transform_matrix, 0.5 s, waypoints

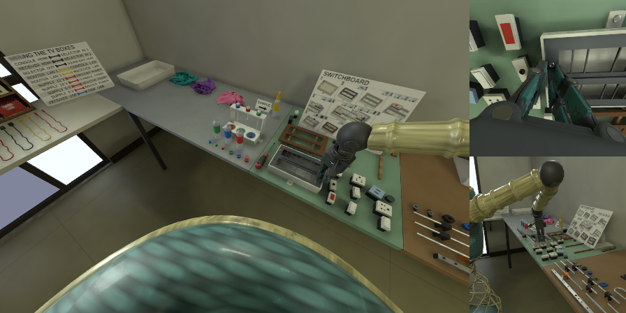R 567 -218 59, 10 -7 -99, 57 82 0, 15. Base. Camera 123 23 602, 60 20 -77, 31 -95 0
matrix: -0.817 0.568 0.100 0.567 0.563 0.823 -0.074 -0.218 -0.124 -0.004 -0.992 0.059; gripper: 0.015
base: 0.000 0.000 0.000

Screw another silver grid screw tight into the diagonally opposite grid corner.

matrix: -0.928 -0.355 0.118 0.569 -0.352 0.935 0.043 -0.201 -0.126 -0.001 -0.992 0.059; gripper: 0.014
